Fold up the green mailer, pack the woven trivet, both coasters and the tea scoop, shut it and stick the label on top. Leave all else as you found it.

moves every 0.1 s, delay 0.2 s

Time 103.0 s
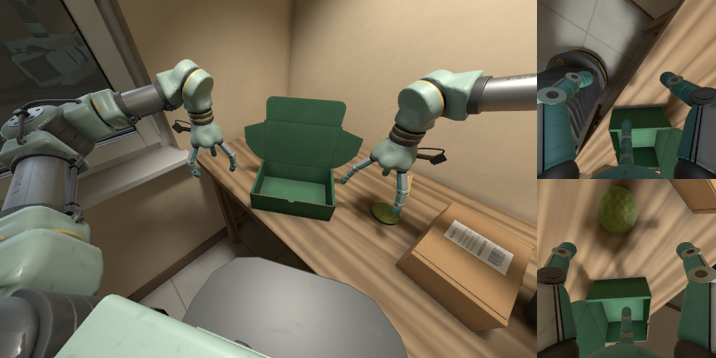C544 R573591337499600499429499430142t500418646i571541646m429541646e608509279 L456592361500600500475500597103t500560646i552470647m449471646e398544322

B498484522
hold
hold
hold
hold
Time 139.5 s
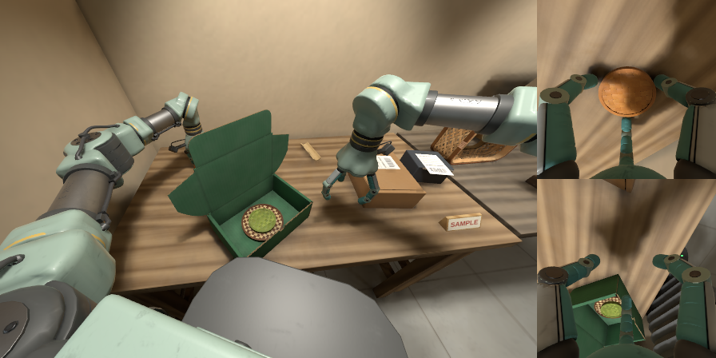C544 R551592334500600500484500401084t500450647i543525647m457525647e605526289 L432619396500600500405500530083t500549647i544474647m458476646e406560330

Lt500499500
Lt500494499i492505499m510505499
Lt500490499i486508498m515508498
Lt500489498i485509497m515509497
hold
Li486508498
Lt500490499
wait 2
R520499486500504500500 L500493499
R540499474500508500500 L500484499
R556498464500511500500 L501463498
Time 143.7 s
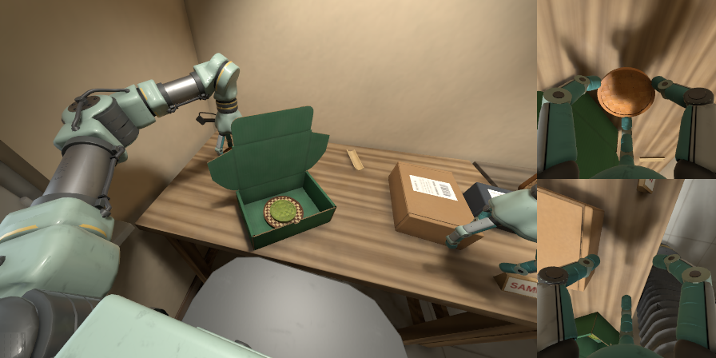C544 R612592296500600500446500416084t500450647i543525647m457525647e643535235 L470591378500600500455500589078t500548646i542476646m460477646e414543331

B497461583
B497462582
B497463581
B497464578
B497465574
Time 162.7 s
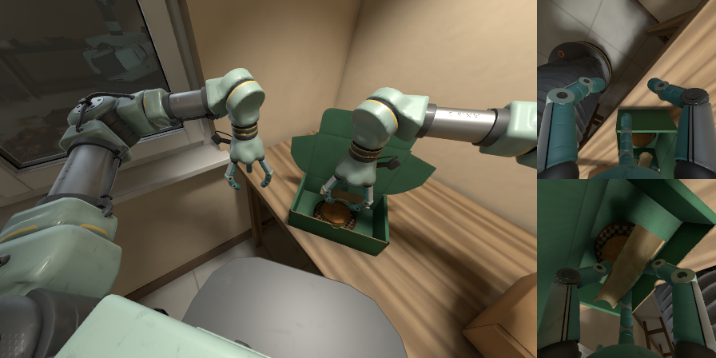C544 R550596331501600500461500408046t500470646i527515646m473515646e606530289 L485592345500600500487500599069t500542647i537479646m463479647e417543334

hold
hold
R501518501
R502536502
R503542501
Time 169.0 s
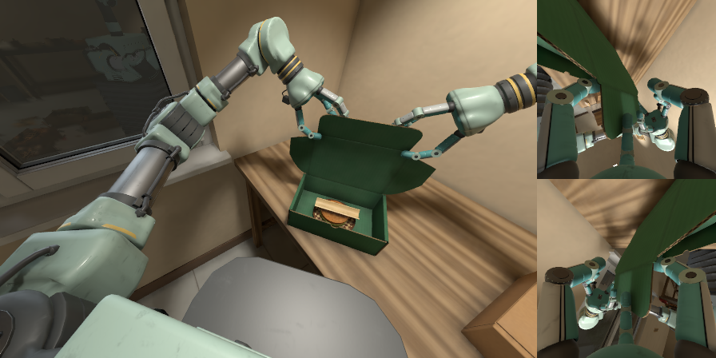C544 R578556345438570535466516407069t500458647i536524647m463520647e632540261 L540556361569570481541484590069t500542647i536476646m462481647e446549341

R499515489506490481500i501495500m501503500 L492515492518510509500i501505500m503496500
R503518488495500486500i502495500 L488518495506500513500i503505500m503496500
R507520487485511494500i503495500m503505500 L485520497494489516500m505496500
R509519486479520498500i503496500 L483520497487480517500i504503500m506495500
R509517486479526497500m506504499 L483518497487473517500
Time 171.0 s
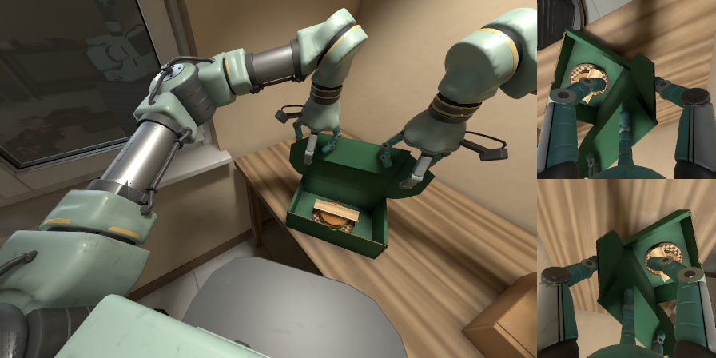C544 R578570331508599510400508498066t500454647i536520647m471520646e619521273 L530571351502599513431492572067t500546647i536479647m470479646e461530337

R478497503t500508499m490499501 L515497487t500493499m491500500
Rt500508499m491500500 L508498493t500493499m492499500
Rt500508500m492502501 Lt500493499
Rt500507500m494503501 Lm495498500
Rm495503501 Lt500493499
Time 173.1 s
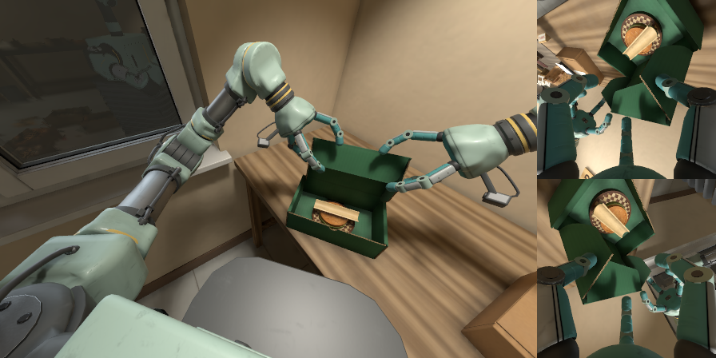C544 R568566323436571530425434497094t500444646i547527647m453527647e639552248 L530566339566571476450565557093t500556646i546473647m454473647e441572339

R492513483502510511500m497502500 L491513483493490491500t500504500
R491517482501508507500i502501500 L491517482496492494500
R490521483500505501500t500505500i499500500m501500500 L493521482499494499500t500498501i499501500m501501500e493529488
R490522487498502495500t500509500i494496500m505497500e500500497 L495523484502498505500t500496501
R491523489496499490500t500512500i489494500m510494500 L497523486504501509500t500493501i497502500m502502500
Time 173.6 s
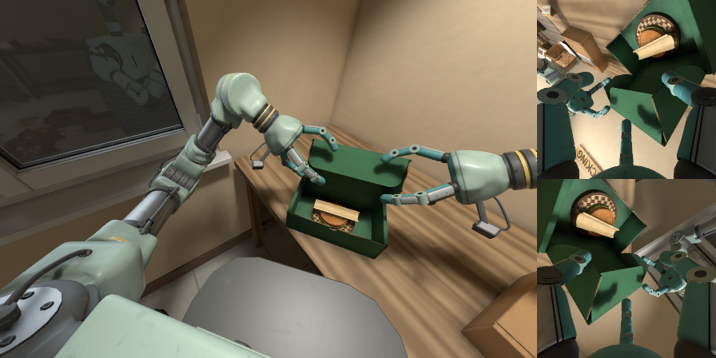C544 R565571317431560540436423505104t500438647i551530647m449530647e642558236 L528571333576561478452576543105t500563646i551470647m449470647e436588333

R493520492495497487500t500501500i498499500m501499500 L498521490505503512500t500494500i497502500m503502500
R494519494494495486500t500507499i490494499m511493499 L499520492506505514500i496502500
R494518495494495485500t500515498i481489497m520488497 L499518493507505515500i496502500m503502500
R495517495494494485500t500499500i498499500m502499500 L499518493507506515500t500499500i496502500m503502500
R495518495495491485500t500500501i502501500m498501500 L498518493507509513500t500498500i496502500m503502500
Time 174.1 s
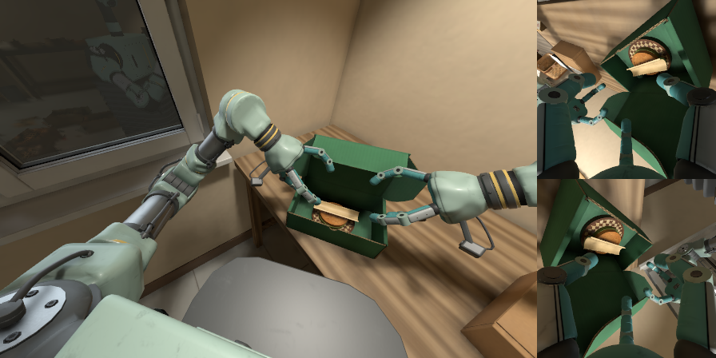C544 R563581313440573534425434508083t500449646i542524646m458524647e641556241 L527582328566573481442565549095t500555647i547473647m452472647e437585335

R496519494496488486500t500497501i507504501 L497519493507512512500t500497500i496502500m504502500
R497521494497485486500t500502500i504502500m497502500 L496521494508515512500i496502500m504502500
R498521494497483485500t500500499i503502500m497501500 L496521495509517512500t500497500i498501500m503502500
R500516494496485483500m498501500 L494516497510516514500t500499500m501501500
R503509494495488481500t500498500i502501500m498501500 L493509499510513517500t500495499i494504499m506504499
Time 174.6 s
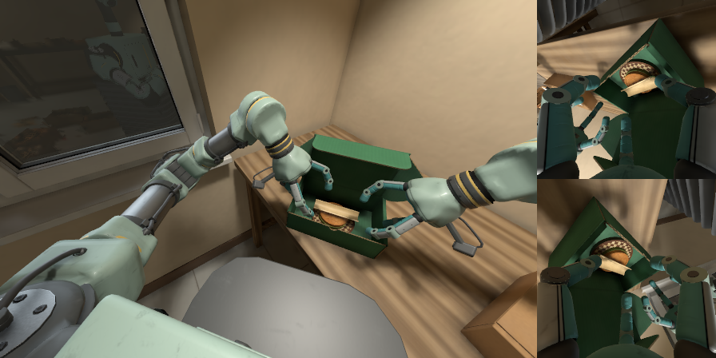C544 R562591310453586520412452498077t500453647i540523646m460523646e638554251 L526591325547586481440547565085t500552647i542476647m456474647e439578337

R504505494494491480500 L491505500510509519500t500499500i501499500m500501500
R505504494493493480500t500498500i502501500m498501500 L491504500510507519500t500501500i503499500m499499500
R504505495493495480500t500499500 L492505499509505517500m497498500
R503506495494496482500 L493506499509504516500
R501508496495497483500 L496508499508503515500i501499500
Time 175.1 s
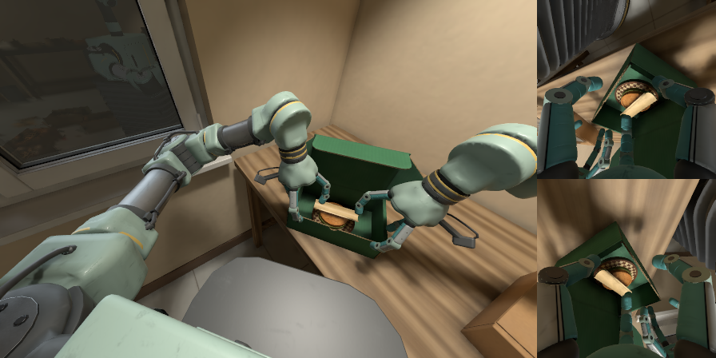C544 R564596307477597506404478486083t500450646i543525646m457524646e632546263 L522596325520597488444522580082t500550647i542476647m458476647e446563340

R499508497495497485500 L498508498508502514500
R498505498497498490500 L499506498
L499502499503501504500
hold
R499499499500500499500
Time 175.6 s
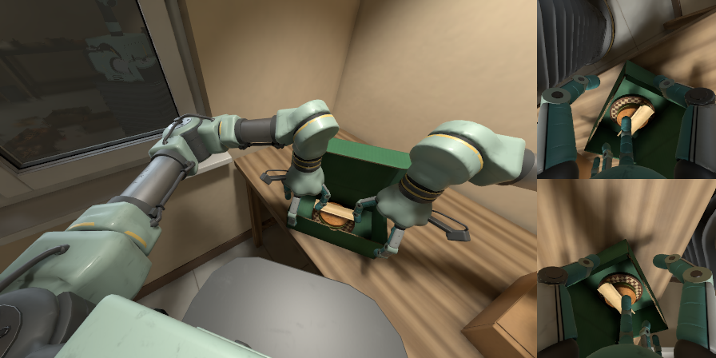C544 R565599306498600499402498482084t500450646i543525646m457525646e626542271 L520600325501600498444502583084t500550647i543475647m457475647e453556341

L499499499500500500500
hold
hold
hold
L500499499
R499500499 L500499498
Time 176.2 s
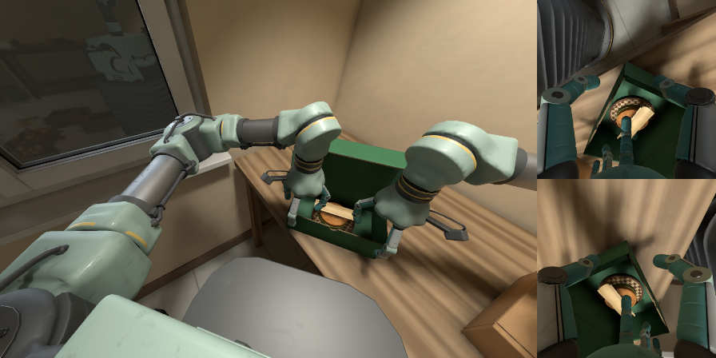C544 R565599306499600499402499482084t500450646i543525646m457525646e626541271 L520600325500600498445501583084t500550647i543475647m457475647e453556341

hold
hold
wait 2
R499480494502498503500t500501500i499500500m501500500 L495480496499502497500t500497500i497502500m503502500
R501461490504494506500t500504500i496498500m504498500 L491462494499506493500t500493499i491505499m509505499
R506446487510487512500t500505500 L485446496498513484500t500495500i496502500m504503500
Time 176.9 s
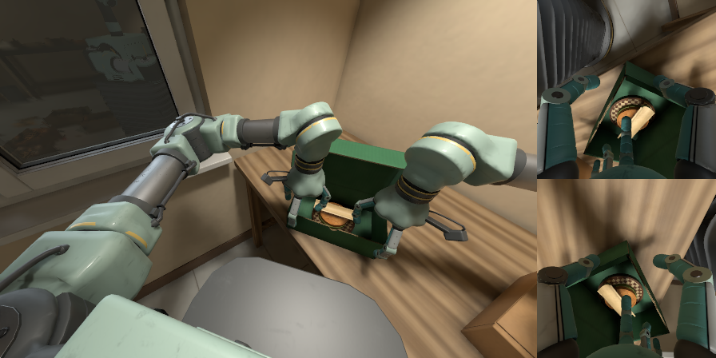C544 R565600306499600499402498482084t500450646i543525646m457525646e627541271 L520600325500600498445502583084t500550647i543475647m457475647e453555341

R512443489516480518500t500505500i496497500m504497500 L482442500498519476500t500495499i494503499m506504499
R513441497519480520500t500505500i496497500m504498500e527497443 L487440508498519472500t500487498i485509497m515509497e455503498
R511439508518483519500t500503500i496498500m504498500 L497439514499517474500t500497500i496503500m504502500
R506438522515488516500t500511498i486492497m514492497 L511440520499512478500t500490499i488507498m512507498
R505442533513489512500t500503500i496498500m504498500 L520443527501511483500t500505502i507496502m493496502
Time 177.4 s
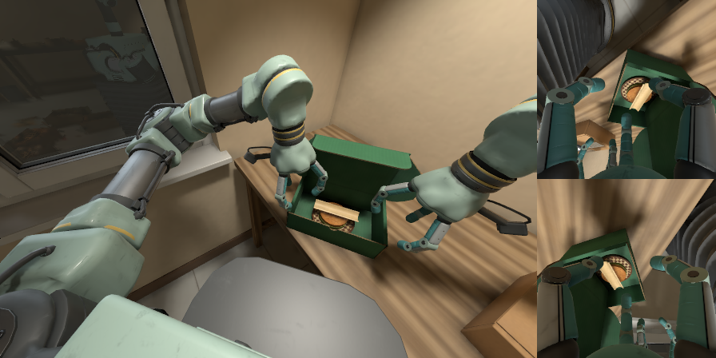C544 R569577304476596515410484459072t500457646i538522646m462522646e637537251 L516577326528596493467517593057t500538645i531482645m469482645e438552341

R509454542514481505500t500499501i501501501m499501501 L523455536506519486500t500504501
R515468546517471499500t500495501 L522468543513529489500
R518481547520464493500 L519481546518536490500
R519491544521462491500m498501500 L517491545521537491500
R516506538519466491500 L515506538519533492500
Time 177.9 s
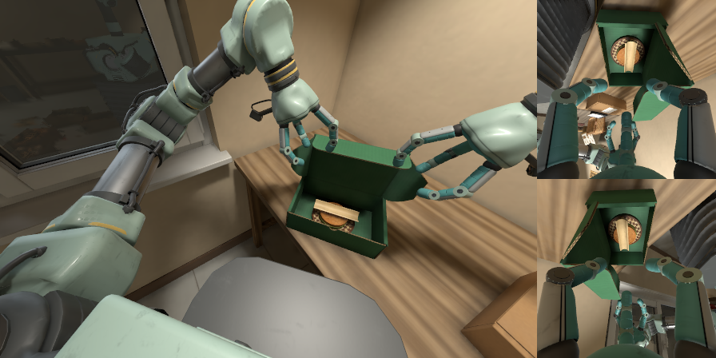C544 R573556320459588525429486432066t500459647i535521647m465521647e634533254 L525557340546588488499514599066t500541647i535480647m465480647e440543340

R512520530515473492500 L512520531516526494500
R507530520510484495500 L507530519510516497500
R504532510504494497500 L503532510506506499500
R503525501498508495500 L498525502503493505500
R503516495494519491500 L494517499502482511500e503502500
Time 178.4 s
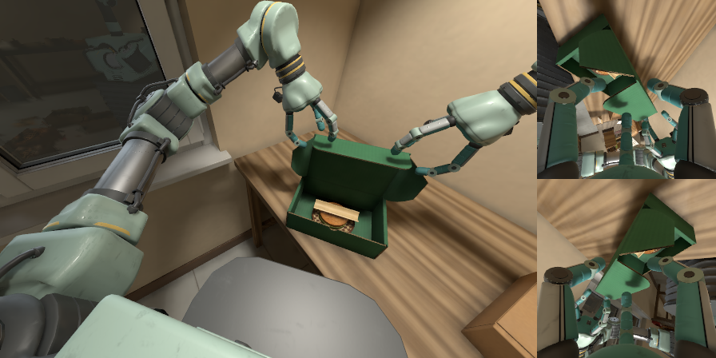C544 R579562334457586527462510408068t500458647i536521647m464521647e633537259 L531563354549586488539490592067t500542647i536479647m464479647e443545340

R503510493492526488500 L492511497503474514500
R502508492492530487500 L491508497504470515500
R504507494493531487500 L491507499505469514500
R505506496495532486500m501499500 L492506502506468513500m502500500
R507504499496532487500m502499500 L493505505506468512500
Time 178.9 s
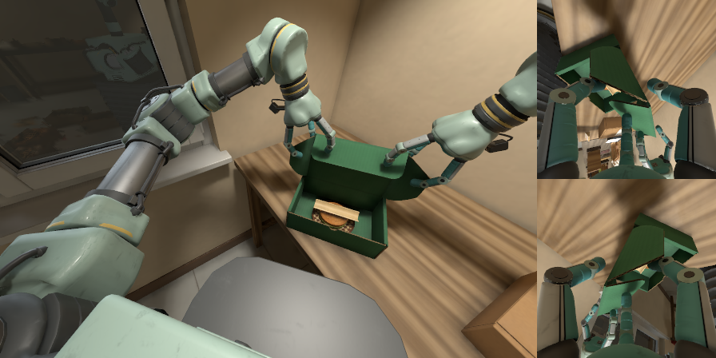C544 R581570333479593529437509423069t500458647i536521647m463522647e631533261 L528570355535593505512490599068t500542647i536479647m462479647e445542341

R505502499495532488500 L495502504505468511500m502501500
R499500497494532493500 L497500498501468509500m502501499
R492498494492533498500 L500498491496467507500
R485497493492533502500m501498500 L504497485493467504500
R481496494491533504500 L509496482491467503500m501501500
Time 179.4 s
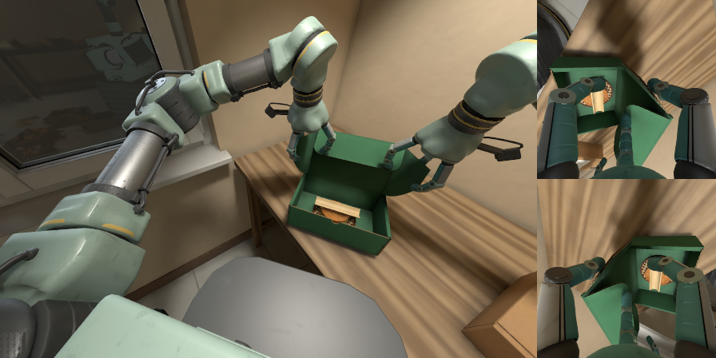C544 R584571332507597524410516459068t500458647i536521647m464522647e625527267 L526572356512597522467484593067t500542647i536479647m464478646e452534339

R476496496492531506500 L513496480491469501500
R472496499493527507500t500501500 L517496479491473500500m498501501
R471496501497519507500m498500500 L520496480493481498500
R472496503499510506500m497501500 L520496482495490497500m496500501
R480497502t500502500m496501500 L514497488497496497500
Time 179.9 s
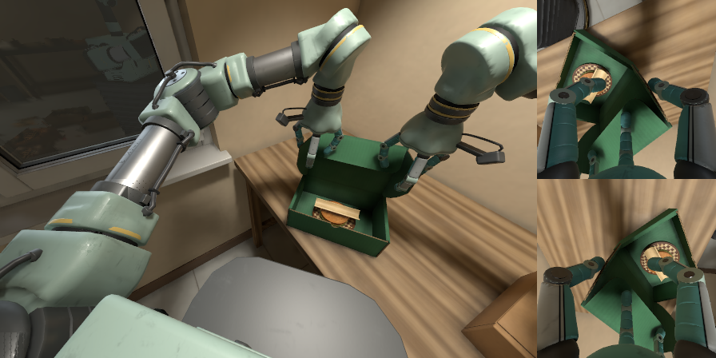C544 R575570330507599509400507502067t500457647i536521647m466519646e618525276 L530571348502599512429493570066t500543647i536479647m467480646e463533338

R489498501m497501500 Lm496499501
R495498500501500500500t500503500m497501500 Lt500497500m496498501
Rt500506499
Rt500505499i496497499m503499500 Lt500494499
R498498499501499502500t500507498i494496498m506497499 L500499499500501498500t500496499i502499500m494497500
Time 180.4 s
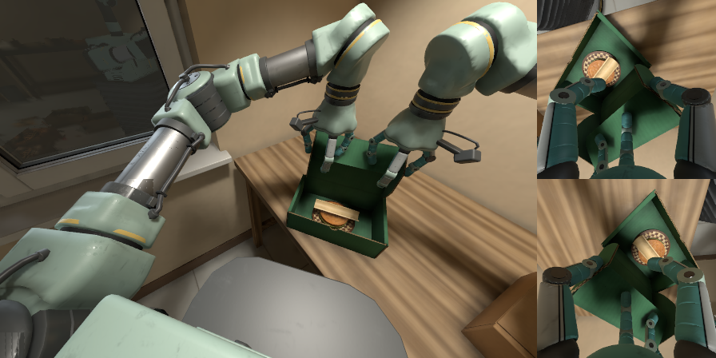C544 R569570330503600508400503508070t500454647i536521647m464520646e616526278 L535570344504600508424497565069t500546647i536479647m465480647e466533337

R499496498504497510500t500506499i496497499m504498500 L498496498497503490500t500495499m494496500
R501492497508496519500t500503499i503502500m498502500 L497493498493504481500t500497499i504498500m491495500
R502490497512496525500t500501500i508505501m493504501 L496490498490504474500
R502489497513497527500t500501500i508505501m492505501e531536470 L496490499488503472500t500498499i504497500m497498500
R503489499511502528500t500499500i508504500m493504500 L496490501487498473500m500500499
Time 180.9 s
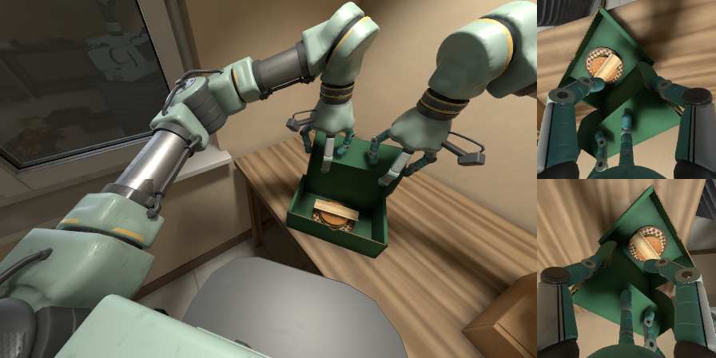C544 R569569330490599514401489506067t500453647i533519646m466519646e623533273 L535569344517598503426511567077t500548647i538478647m458476647e459541340

R504490500507506529500t500499500i506503500m494503500 L496490503485493475500t500499500i505497500m499499500
R504490502505509529500i505503500m495503500 L497490505482490476500t500498500
R504490503503510528500t500499500i505503500m495503500 L498491505481490478500t500499500i505498500m497498500
R502492505499511523500t500499500 L500493505483490484500t500499500i503498500m497498500
R501494506496510517500t500498500i505503500m495503500 L503495505486490492500t500501500i504498500m496498500
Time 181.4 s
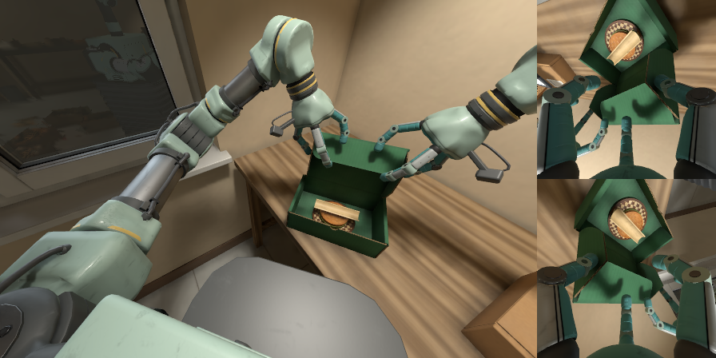C544 R570564330453584528414449509087t500446647i543525646m457525647e633548262 L535564345553584487433551554087t500553646i544475647m456475647e450561341

R499496507493510511500t500499500 L505496505487490498500t500501500i504498500m496498500
R499497507492510509500t500499500i504502500m496503500 L506497505488490500500t500501501i504498500m496498500
R498497508491510508500t500499501i504502500m496502500 L506496505488490501500t500502501i504498500m496498500
R498497508491509507500i504502500m497502500 L506496505489490501500t500501501i503498500m497498500
R498497508490510506500t500499501i504503500m496502500 L506497505489490502500t500502501i504497500m496497500
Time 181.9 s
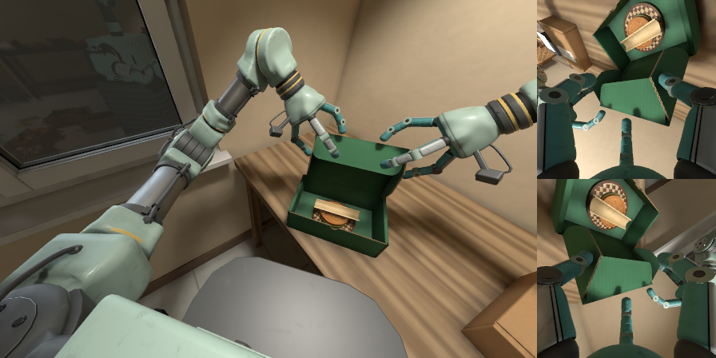C544 R570562333441575530430434527100t500439646i549528646m451528647e633551261 L536562347562576479431565531099t500560646i549472647m451472647e452564340

R499499509489510505500t500502501i503502500 L506499506489490504500m497498500
R499499510489511504500t500500501i505503500m495503500 L507499506490490505500t500501500i505497500m495497500
R498500510489510503500t500503501i502501500m498501500 L507500506490490506500t500498500i502499500m498499500
R496503509487506497500t500505501 L508503504493494511500t500496500
R494506507484501492500i497498500m503498500 L507507502495499517500t500493501i497502500m503502500
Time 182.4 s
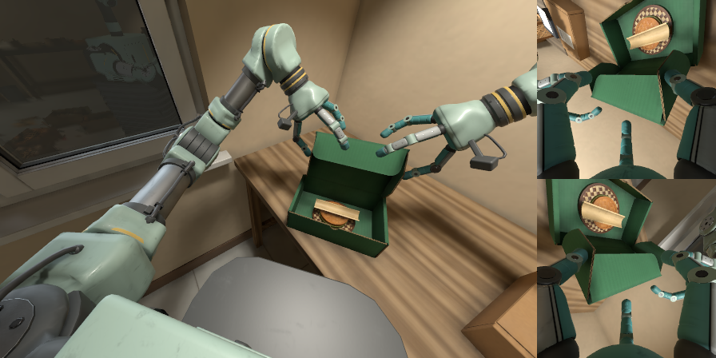C544 R571561337441576527440436548114t500432646i555532647m446531647e631550266 L539561350560576476423564509113t500568646i554468647m446469647e456561340

R493507504486496489500t500512501i493496501m507496501 L506508499498504517500t500487501i494504500m507504500
R493507501491493490500t500513501i492495501 L503507497501506514500i493504500m507504500
R495506497497492492500 L499505495504508508500t500488501
R496504494502491494500 L497503493506509503500m503502501
R496502493505490495500 L496503493506510500500
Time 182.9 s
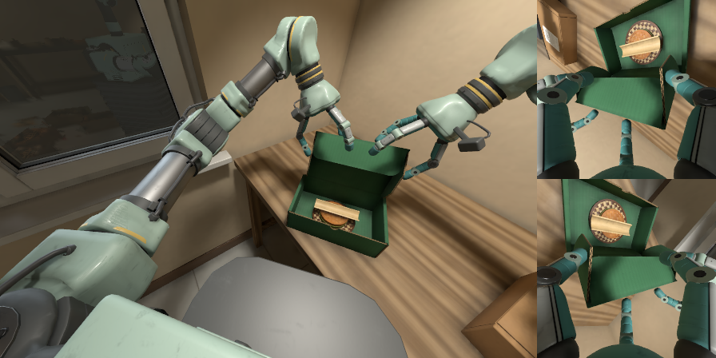C544 R570564338450586510433454558103t500434646i549528647m451528648e625542273 L540564351542586472411545507102t500564646i549472647m451472647e462550340

R497502493506489496500 L496502494507511499500
R497502494506489496500 L496502494507511498500
R498502494505490496500 L496501494507510498500
R498501496504493497500t500509500i495497499m507497499 L497501495504507499500t500490500i494503500m508503499
R498500497t500510500i494497499m509496499 L498500497t500489500i493504500m510503499
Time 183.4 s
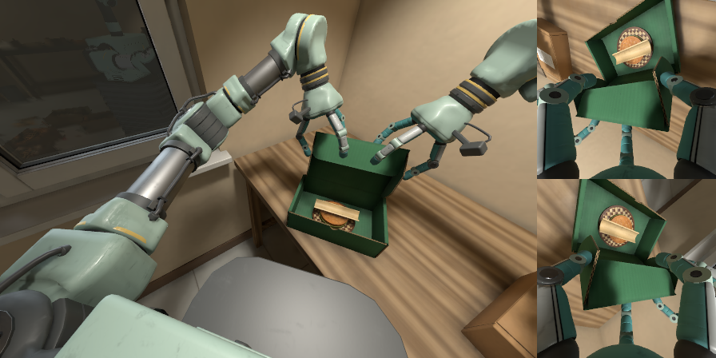C544 R569565336456589508422457545098t500440647i547527648m451528648e625540273 L539566348537589475413543524098t500560647i548472647m451473648e461549340

Rt500511499i493496499m511495499 Lt500489500i492505500m512504499
Rt500515499i492495499m512494499 L499499498501502499500t500486499i492505499m514506498
Rt500516499i492495499m513493499 Lt500484499i491505498m515508498
Rt500516499i493496499m514492498 Lt500482499i492505498m515508498
Rt500517499i494497499m513492498 Lt500482499i494504499m515509498
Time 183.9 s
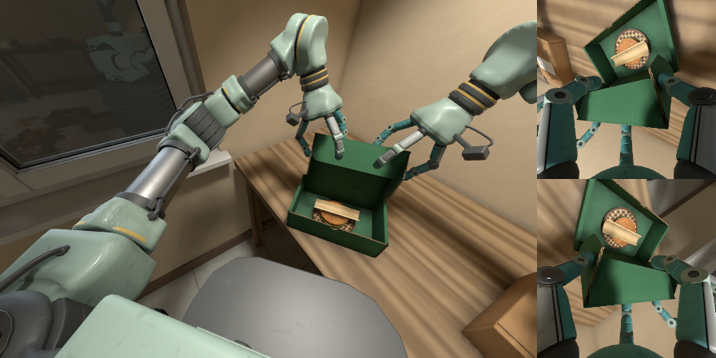C544 R569566335457590508419458541087t500443646i538522646m455527647e625540272 L538566348536590475414542529086t500557646i538478647m456474647e460549340

R497499498502498500500t500513500i497498500m510494499 L500499497t500487499i497502500m511507499
R494502491505496500500t500504500i501500500m502498500 L496502490503503496500t500496500i501499500m503502500
R492505483508495501500t500501500i503502500m499500500 L492506483506505493500t500501500i503498501m499500500
R491508477511494501500t500501500i503502500 L489508477507506492500i504498500m499499500
R491509475512493501500t500509500i510506501m501500500 L487510476508506491500t500499500i502499500m501499500
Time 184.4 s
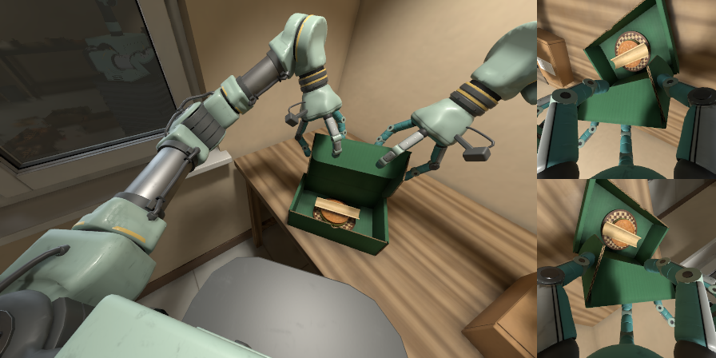C544 R569567333457590510419457539081t500442646i533518646m456525647e627542270 L537567346537590477415543530080t500556646i532482645m457475646e458551340

R492511475511493500500t500505500i500500501 L488511476507506492500
R492512476509493500500t500508501i493496500m508496500 L488513478506506493500t500495500i498501500m503502500
R492514478508493501500t500513500i482490497m517490498 L488515479505506494500t500489500i491505499m511506499
R492516479507493501500t500519499i477487493m525486495 L489517480504507494500t500483500i484509497m518511498
R492518480506493501500t500517499i485492495m520488497 L489518481504507495500t500483499i485509496m518511497
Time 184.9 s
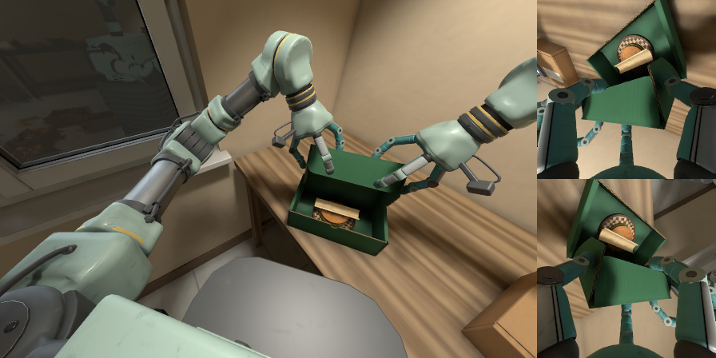C544 R566571324455587520416451525082t500444647i534519646m455526647e633549261 L533571337546587483423548541083t500558646i534481645m455474646e450563341

R492519481505493500500t500511499i498499499m510494498 L491519482504508496500t500488500i494503499m510506499
R491520482505492499500t500505500i510506504m499499501 L492520482504509497500t500494500i506497502m500501500
R492522484505491499500i511506504m497499501 L493521483504509497500t500495500i508495503m498501501
R492523486505491498500t500503500i510505503m495500501 L493523485504509498500t500496500i508495502m496500501
R494523488504491498500t500502500i506503501m496501500 L494523487504509498500t500497500i506496501m496499501
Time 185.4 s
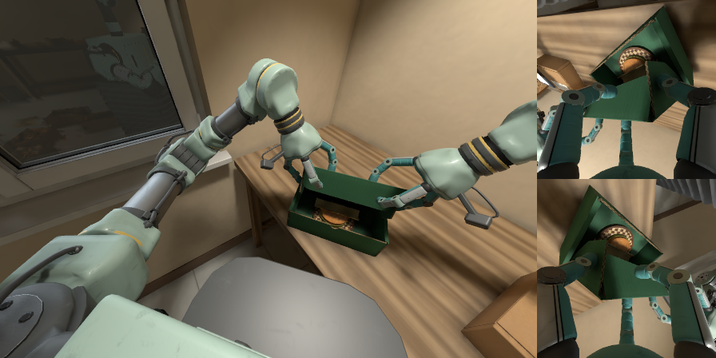C544 R564579316453585523415450513067t500446647i523513644m463522646e636555255 L529580330549586483430550551068t500555647i524486644m462478646e444572339

R495516491i505503501 L496516491t500498500i505497501m497498500
Rt500501500i504502501m497502500 L498508495502504499500i504498501
Ri503502501m499502500 Lt500499500i503498501m498498500
Rt500501500i503502500 Lm500499500
Rt500507500i511506500 Li502499500m500499500
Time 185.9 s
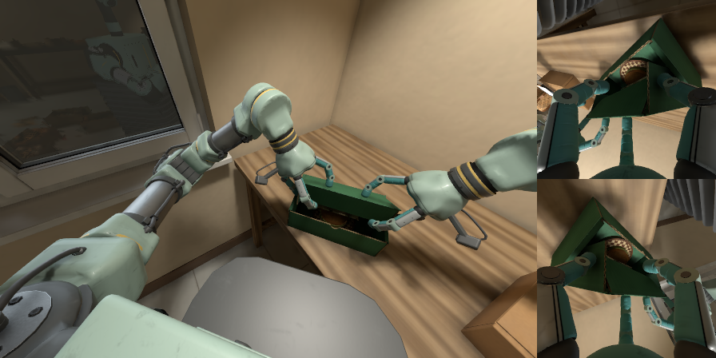C544 R562586312453585522413451504078t500444646i532518646m458523646e637558252 L527587327549585483436549559078t500556646i532482646m457477646e441577338

Rt500509500 Lm500499500
Rt500510500
R498501500501499500500t500504500i498499500m501499500 L499501499t500497501i499501500m501500500
R499507499501496499500t500507500i489494499m508495499 L498508498501504500500t500493501i494503499m506503500
R499514498501492498500 L497515498502507501500t500492500
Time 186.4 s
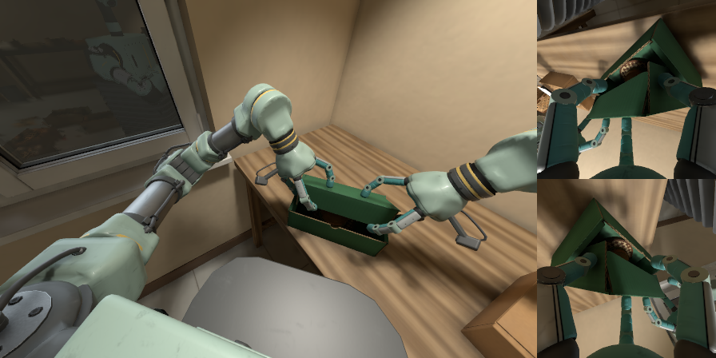C544 R562587312453585522413451504085t500446646i542524646m458524646e637558252 L527587327549586483436549559081t500557646i534480646m457475646e441577338

R499518497500489495500 L496519497504511503500i495503499
R499517497499487492500t500505500i498499500m504497500 L497518497506513506500t500495500i499501500m503503500
R501513496497487486500t500501500i502501500m500499500 L495513498508513511500t500499500i501499500m500501500
R503508496496488482500t500500499i504502500m498500500 L494508499509511516500t500501500i502499500m499501500
R504506495495490479500t500498500i504502500m497501500 L492506500510509519500t500503500i503498500m498500500
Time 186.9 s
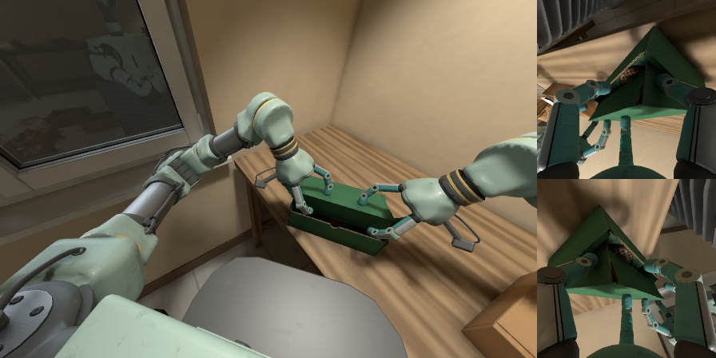C544 R563593311456588516410457493074t500447646i531518646m462523646e636559255 L526593326543589482441543569074t500554647i528483646m460475646e441576338

R504505495494492479500t500499500m499500500 L492505500510508519500t500501500i501500500m500501500
R504505495494495480500t500498500i502501500m499500500 L491506500509506518500t500502500i502499500m500501500
R503506495494496482500t500501500 L492507500508504517500t500500501m500501500
R501508496494497483500t500503500m499500500 L495509499508503516500t500498500
R500508497495497485500t500504500i506503500m498501500 L497509499507502514500t500495500
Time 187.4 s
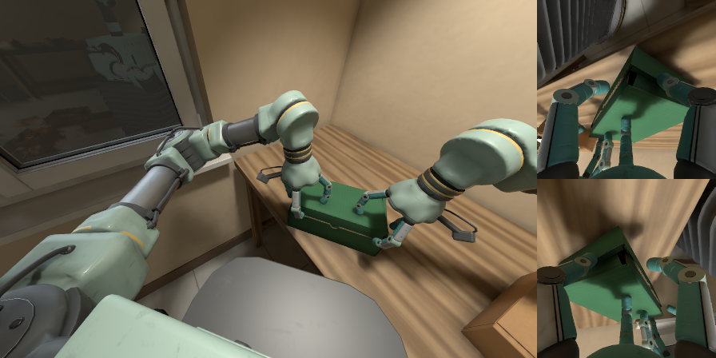C544 R565596309482598505403483483080t500445646i536520646m458524646e631550266 L522596326516598491443517580079t500556647i531482646m457474646e449561341

R499506498497498490500i507504501 L499506498505502509500
R499502499 L498503499503501505500t500497500m502502500
R499500499500500498500 Lm503503500
Ri502501500 L499500499
Ri501501500m499500501
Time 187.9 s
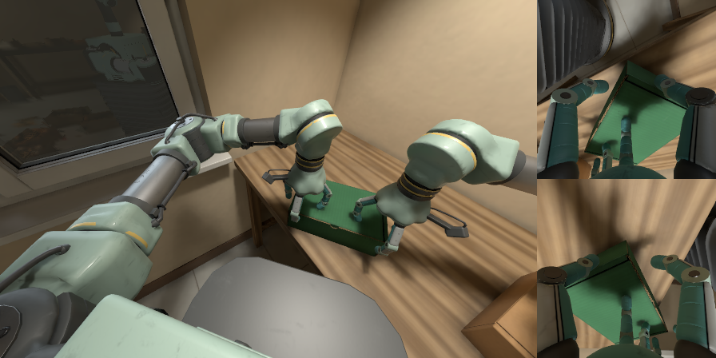C544 R566599308498600499402498481084t500449646i542524646m457525646e627546272 L521599326501600499444502583077t500551647i532482646m456474646e454556341

R499496500m500500501 L498497499t500499500i499500500m504503500
R504483499501500499500 L494484500m505503500
R513469499503501498500t500505500i496498500m504498500 L487471502500499500500t500496500i498501501m505503501
R530469499508502496500t500512500i490494500m510494500 L472468505500498500500t500488500i491505501m509505500e475483501
R547478500513503493500t500512500i490494500m510494500 L456476508500496500500t500488500i491506501m510506500
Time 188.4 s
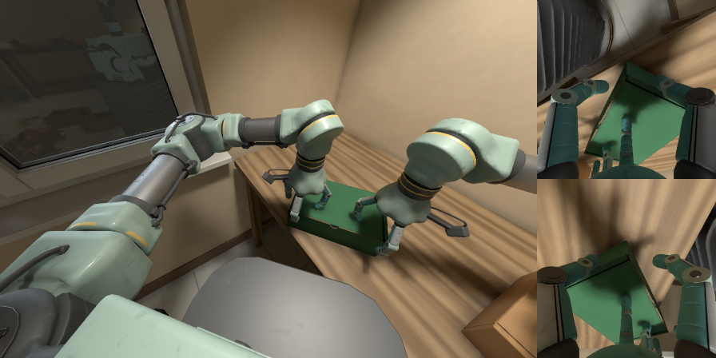C544 R567597307499600500402499481085t500449646i543525646m457525647e627543270 L520597326500600499444501583073t500550647i531481646m460477646e453553341

R558489502517503491500t500512500i490494500m510494500 L445484510500495500500t500488500i490506500m511506500
R563493504519503491500t500511500i490494500m511494500 L441489511501494500500t500487500i495503500m510506500
R564494504519503490500t500502501i499499500m502499500 L440491511501494500500t500487500i497502500m510506500
R564495504519503490500t500506498i490495497m510494497 L440492511501494500500t500488500m506503500
R563495503519504490500t500503500i497499500m503498500 L440491511501495501500t500494498i491505497m508505497
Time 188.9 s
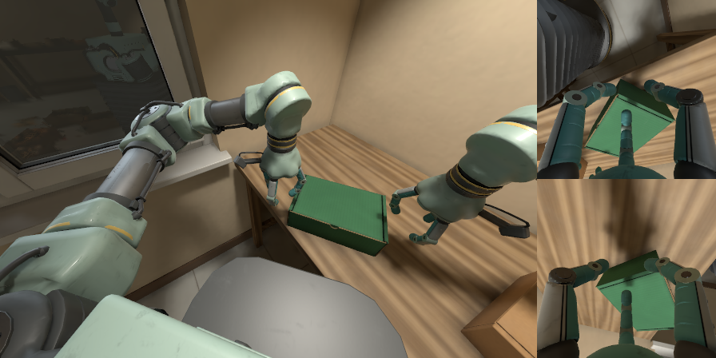C544 R589589309509597521402513486052t500467646i529517647m470517647e638541249 L501588330500600499438501579043t500532647i521488647m473484647e431549339

R563495503520504491500t500505500i496498500m504498500 L443491511500495501500t500497500i499500500m503501500
R564495503520503491500i499499501m501499501 L459494507t500494498i493504497m507504498
R564495504520503491500t500506498i492495497m509495497 L479497503500498500500t500487495i487507493m514508494
R565496504520503491500t500515494i480489491m520488491 Lt500499500i500501500m501501500
R565496504520503491500t500503499i497498499m503498499 Lt500504502i507496503m496498502
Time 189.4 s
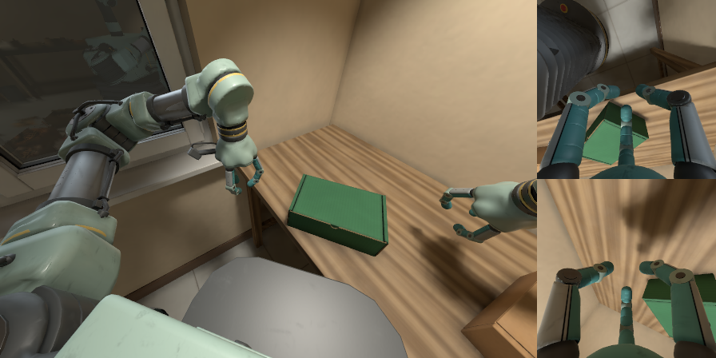C544 R618587312524585547404528497042t500471646i525514646m475514646e644548225 L478586335500600500433500574024t500521646i515491645m482489645e411547333

R565496504520503492500t500495502i506504503m493504503
R560495503519502492500t500491504
R541496501514502494500i507504503 Lm498499501
R520497500
hold
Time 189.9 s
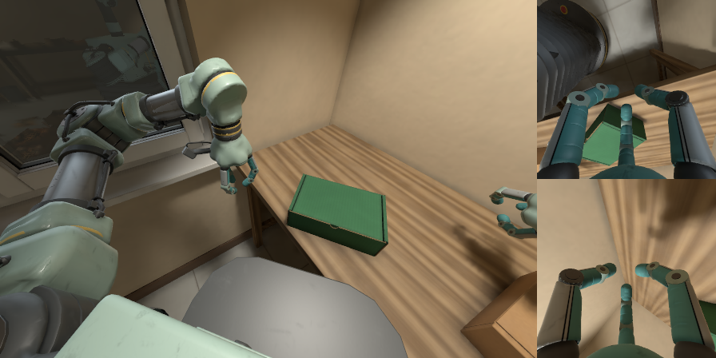C544 R646586315535565567408538511037t500473646i523513646m477513646e643552206 L478586335500600500433500574028t500522647i519489647m481489646e410547333

hold
hold
hold
B499502494
B498505483
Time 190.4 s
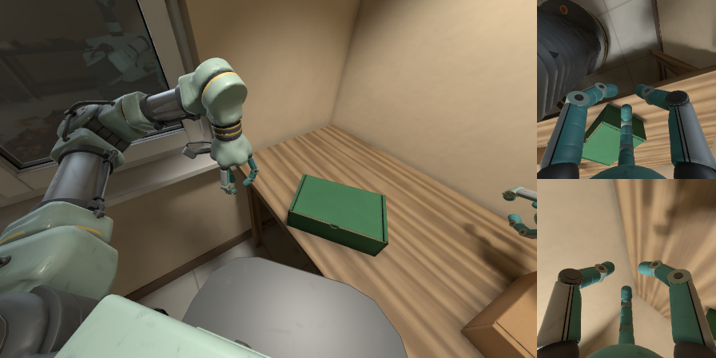C544 R649586316537562570409540513040t500472647i524514647m476514647e643552205 L478586335500600500433500574029t500522647i520489647m480489647e410547333

B496509470
B495513459
B493516449
B492518440
B492521433
